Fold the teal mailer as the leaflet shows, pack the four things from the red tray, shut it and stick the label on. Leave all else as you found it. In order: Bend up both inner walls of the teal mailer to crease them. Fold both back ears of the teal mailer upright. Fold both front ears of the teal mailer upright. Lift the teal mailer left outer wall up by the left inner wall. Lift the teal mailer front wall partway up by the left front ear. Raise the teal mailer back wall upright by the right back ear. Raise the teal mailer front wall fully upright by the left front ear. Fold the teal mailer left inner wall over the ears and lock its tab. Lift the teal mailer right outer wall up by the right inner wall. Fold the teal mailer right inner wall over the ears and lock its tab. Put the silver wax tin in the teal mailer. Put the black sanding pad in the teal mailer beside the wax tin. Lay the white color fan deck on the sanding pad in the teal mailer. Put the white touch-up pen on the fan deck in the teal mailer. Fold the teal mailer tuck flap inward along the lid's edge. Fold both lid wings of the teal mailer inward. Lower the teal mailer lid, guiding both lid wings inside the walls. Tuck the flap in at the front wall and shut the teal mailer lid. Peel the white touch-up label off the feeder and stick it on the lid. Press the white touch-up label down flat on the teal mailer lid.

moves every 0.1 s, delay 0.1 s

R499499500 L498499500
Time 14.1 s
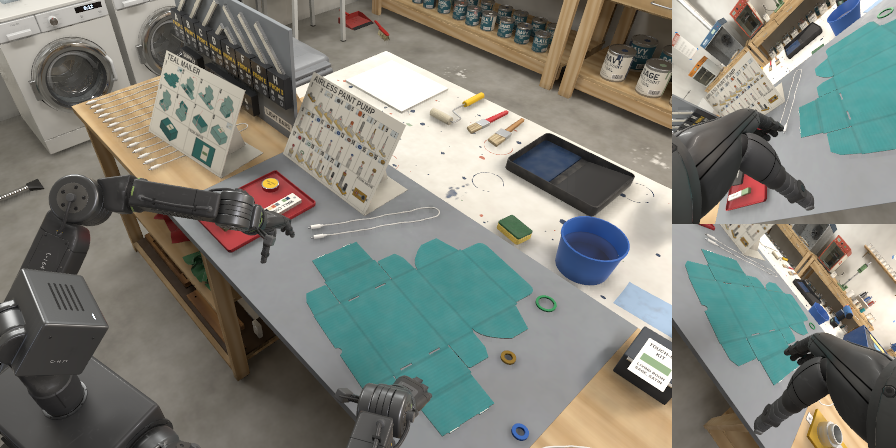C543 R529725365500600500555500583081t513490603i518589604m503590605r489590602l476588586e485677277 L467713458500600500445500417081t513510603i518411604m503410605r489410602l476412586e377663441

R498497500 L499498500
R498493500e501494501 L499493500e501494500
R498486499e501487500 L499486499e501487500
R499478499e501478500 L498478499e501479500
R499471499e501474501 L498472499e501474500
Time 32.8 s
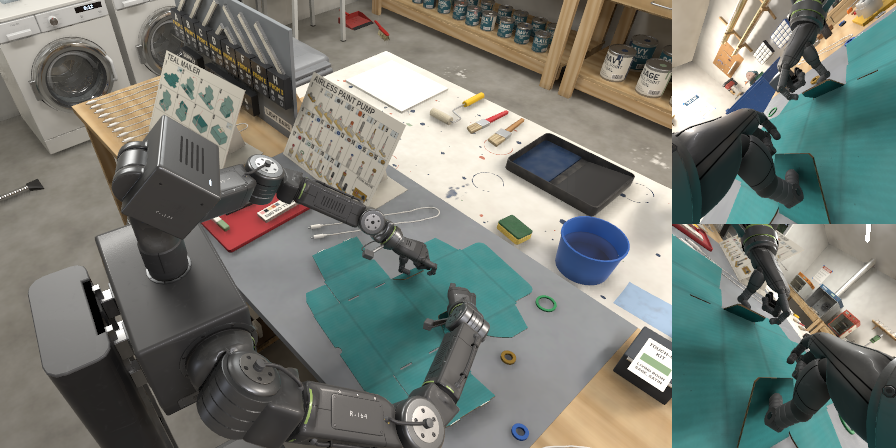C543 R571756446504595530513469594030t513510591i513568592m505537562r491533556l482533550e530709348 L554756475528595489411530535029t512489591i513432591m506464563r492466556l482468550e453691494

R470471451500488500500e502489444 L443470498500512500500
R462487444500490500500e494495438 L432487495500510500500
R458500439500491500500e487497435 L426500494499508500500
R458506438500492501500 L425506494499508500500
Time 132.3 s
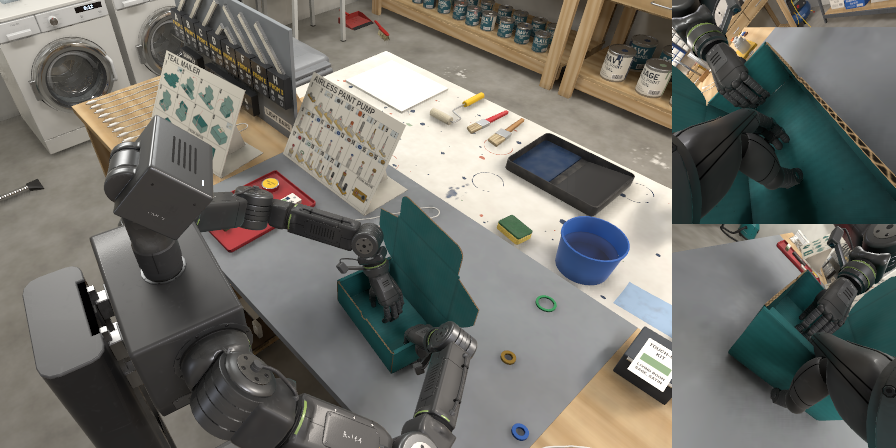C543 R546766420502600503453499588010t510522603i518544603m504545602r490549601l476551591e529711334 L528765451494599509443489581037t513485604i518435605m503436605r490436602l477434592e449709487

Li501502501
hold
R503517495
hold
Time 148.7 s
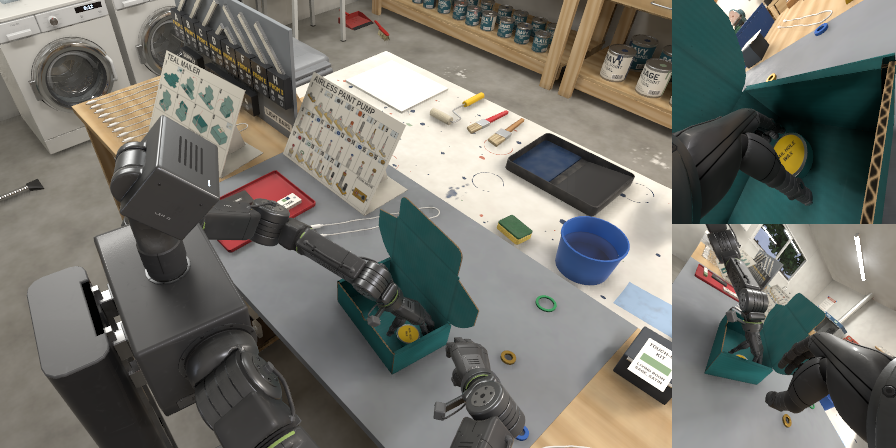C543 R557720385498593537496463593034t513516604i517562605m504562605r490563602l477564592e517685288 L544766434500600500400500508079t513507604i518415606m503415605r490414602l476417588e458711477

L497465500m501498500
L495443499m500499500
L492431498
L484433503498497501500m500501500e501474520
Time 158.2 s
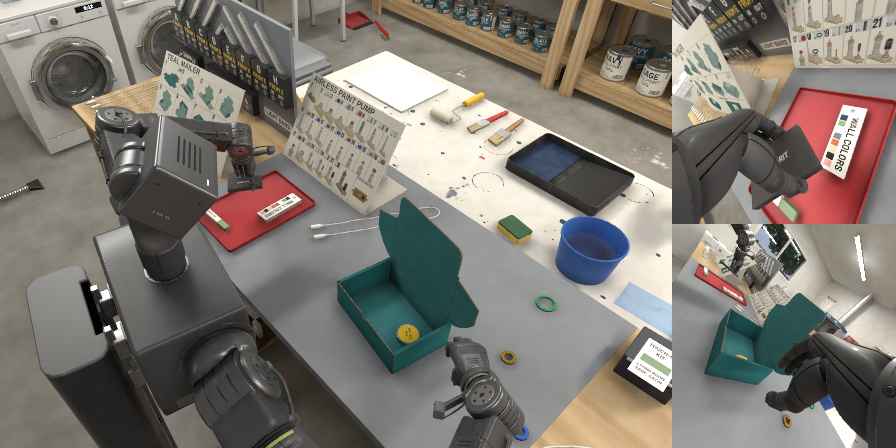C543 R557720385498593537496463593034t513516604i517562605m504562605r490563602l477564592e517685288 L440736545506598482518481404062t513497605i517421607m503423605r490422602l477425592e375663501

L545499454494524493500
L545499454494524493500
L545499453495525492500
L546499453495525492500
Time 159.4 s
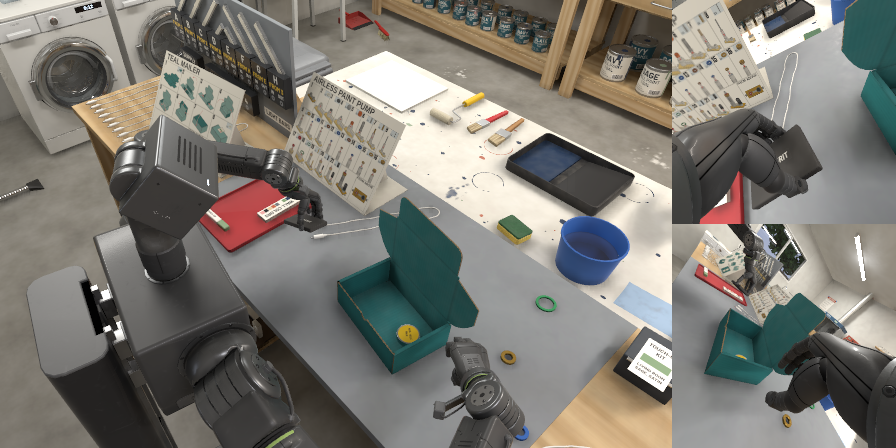C543 R557720385498593537496463593034t513516604i517562605m504562605r490563602l477564592e517685288 L485735500502594466437475427062t513497605i517421607m503423605r490421602l477424591e392681506

L543499452503525494500
L542499452504525495500
L541499452505525495500
L540498453507524495500e547519494
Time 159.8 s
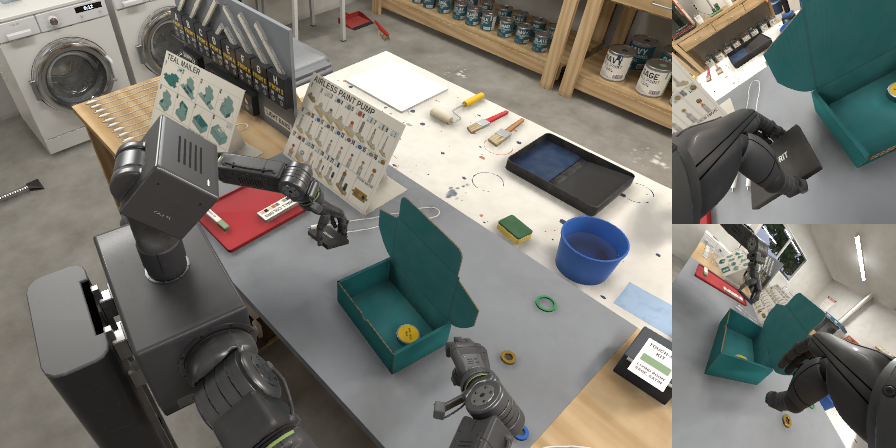C543 R557720385498593537496463593034t513516604i517562605m504562605r490563602l477564592e517685288 L499735485498595469417481447062t513497605i517421607m503423605r490421602l477424591e405691506

L538498454508524495500e547516492
L537498455509524495500e548513490
L536499455509524495500e547512488
L535499456511523495500
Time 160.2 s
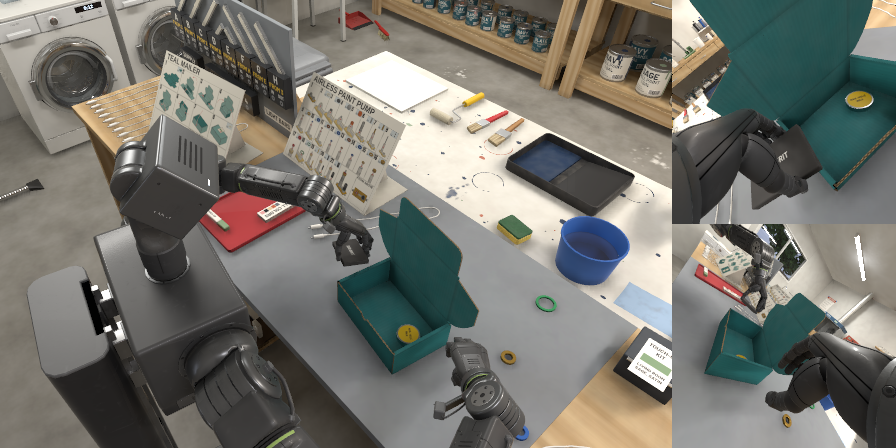C543 R557720385498593537496463593034t513516604i517562605m504562605r490563602l477564592e517685288 L512735471496598478405489470062t513497605i517421607m503423605r490421602l477424591e420697504

L535500456511522495500
L534503456512522494500t501478498m501509499
L533510458512521494500
L527528468510517495500
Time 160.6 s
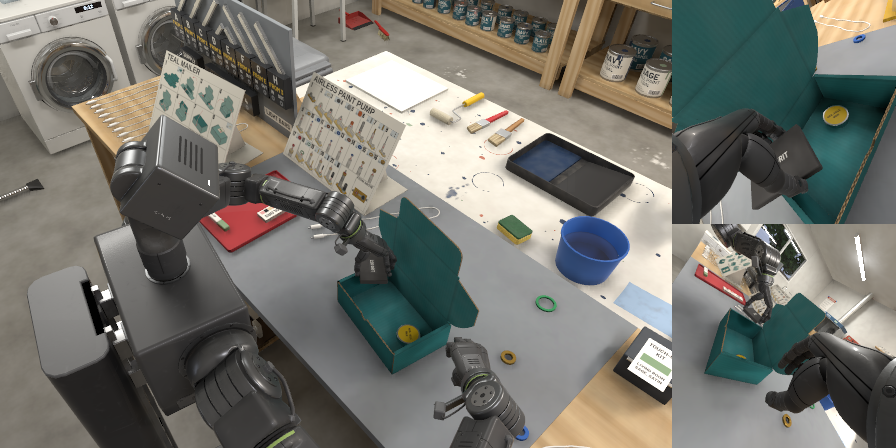C543 R557720385498593537496463593034t513516604i517562605m504562605r490563602l477564592e517685288 L524736457497600492400496494062t513497605i517421607m504423605r490421602l477424591e435700499

L519548479507512497500
L511564490
L504570497e499526484
L500560500e496521487
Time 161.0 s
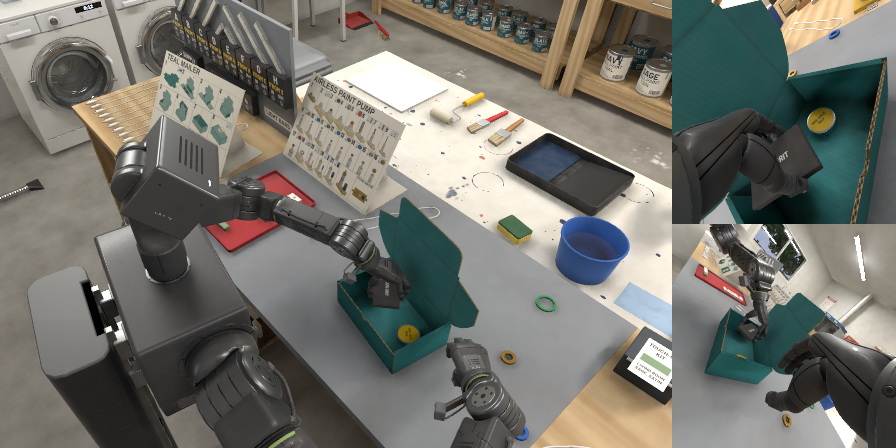C543 R557720385498593537496463593034t513516604i517562605m504562605r490563602l477564592e517684288 L531751450499600500400499508062t514497605i517421607m504423605r490422602l477424591e443706492

L498545501
L498526501
hold
hold
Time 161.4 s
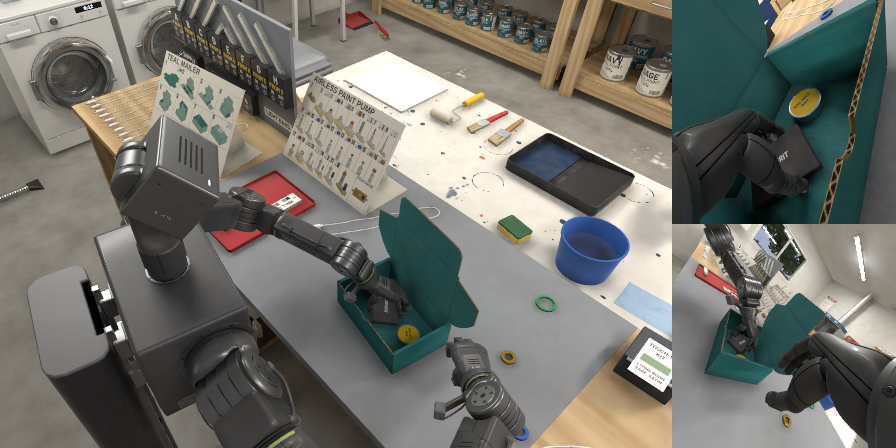C543 R557720385498593537496463593034t513516604i517562605m504562605r490563602l477564592e517684288 L531765450499600500400499508062t514497605i517421607m504423605r490422602l477424591e442711489

hold
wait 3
L498499501
L498499502t498478498i500503500r500505501
hold
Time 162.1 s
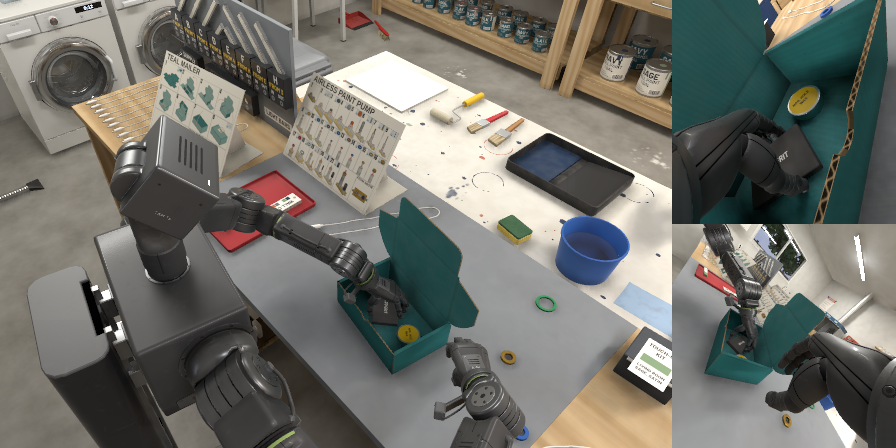C543 R557720385498593537496463593034t513516604i517562605m504562605r490563602l477564592e517685288 L531766450500600500400500508062t514497605i517421607m504423605r490422602l477424591e442712488

hold
Lr500504500
hold
hold
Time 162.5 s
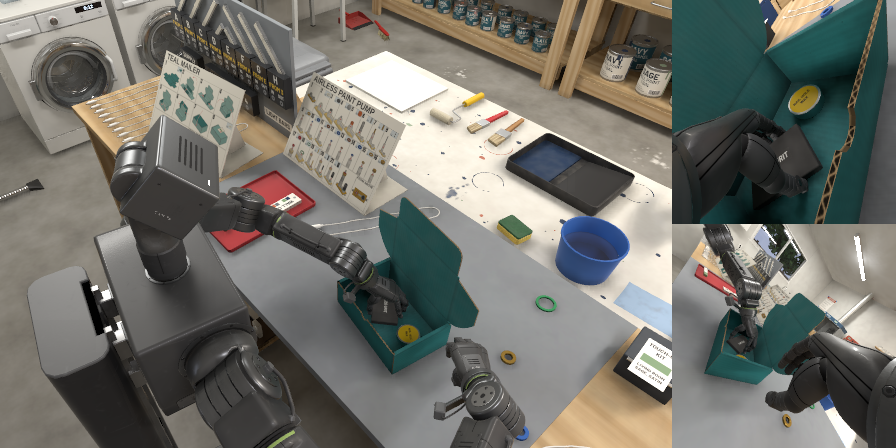C543 R557720385498593537496463593034t513516604i517562605m504562605r490563602l477564592e517685288 L531765451500600500400500508062t513497605i517421607m504423605r489421602l477424591e442712489

Lt499489500i500501500m500505500r500502500l500499500
Lt501500500i500499500m500501500r500500501l500499500
Lt500501500m500499500r500499500
Lt500501500i500498500m500498500r500498500l500499499
Lt500501500m500498500r500497500l500498499
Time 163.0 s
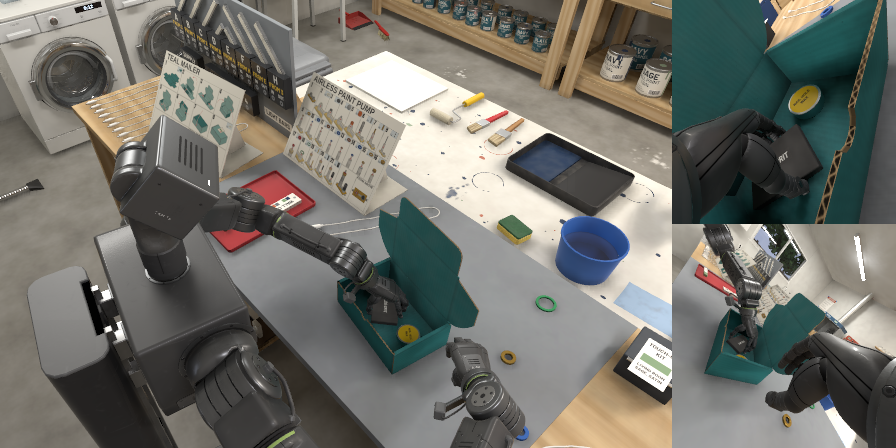C543 R557720385498593537496463593034t513516604i517562605m504562605r490563602l477564591e517685288 L531765451500600500400500508065t514499604i517420607m504422605r489421603l477423591e442712489

Lt500502500m500497500r500497500l500496499
Lt500508500i500495499m500494500r500495500l500493497
Lt499507500i500492498l500493497
Li500492498l500494497
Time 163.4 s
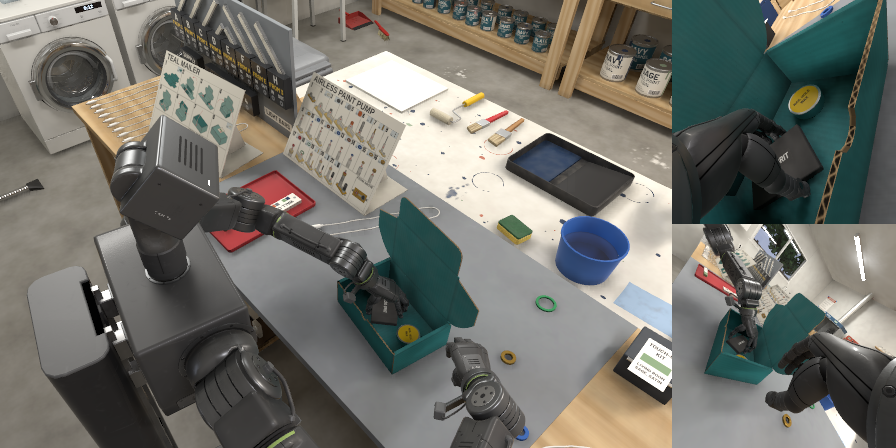C543 R557720385498593537496463593034t513516604i517562605m504562605r490563602l477564591e517685288 L531765451500600500400500508071t513502605i517420607m504418605r489417603l477421590e442712489

hold
hold
Li500498499
L498488500
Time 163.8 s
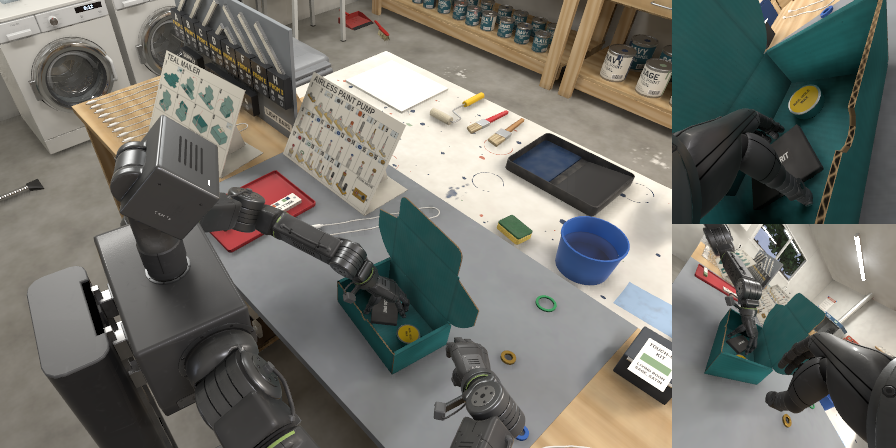C543 R557720385498593537496463593034t513516604i517562605m504562605r490563602l477564592e517685288 L531765451500600500400500508081t513507604i517413605m504415605r489414603l477415587e442712489

L498466500i500499500
L497445500i500499500
L496432500i500501500
L491434506501502501500
